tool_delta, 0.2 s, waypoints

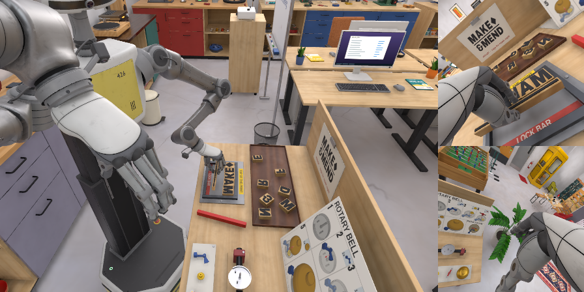R -127 293 274, 0 100 0, 84 0 -54, 104, tips 9 -10 133, 25 112 135, 7 113 135, -11 113 131. L -10 853 884, 15 99 -1, -99 15 6, 8, tips 16 -36 135, 26 -59 136, 7 -60 135, -11 -47 60. Base. Camera 1776, 0 62 78, 100 0 0

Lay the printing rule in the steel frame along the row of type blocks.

R500500500500500500500 L506501524499495497492t502482494i497509496m499507497r500500500 B500500500
